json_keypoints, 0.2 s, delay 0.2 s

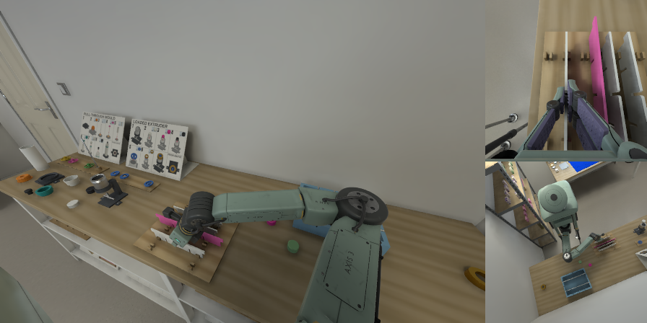R 420 392 847, -6 53 -85, 99 11 0, 3. Base. Camera 235 42 1369, 75 40 -53, 47 -88 0
{"arm": {"points": [427.4, 328.9, 948.0, 408.5, 391.2, 846.6, 431.7, 393.7, 846.5]}, "base": [0.0, 0.0, 0.000]}

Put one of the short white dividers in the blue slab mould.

{"arm": {"points": [428.7, 328.6, 989.7, 411.5, 391.1, 888.2, 431.4, 393.2, 888.1]}, "base": [-0.1, 0.1, 0.000]}
